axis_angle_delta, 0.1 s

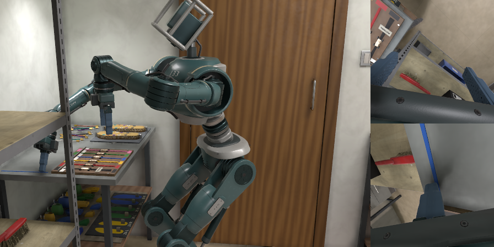R 624 -84 17, 22 45 -87, -38 -78 -50, 0. L 401 162 231, 0 0 -100, 0 100 0, 110. Base. Camera 582 1465 582, -33 -91 -26, -94 34 0

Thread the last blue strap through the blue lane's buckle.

right position: -0.8 -1.7 0.0; gripper: 0.0
left position: 0.0 0.0 0.0
base: 0.0 0.0 0.0
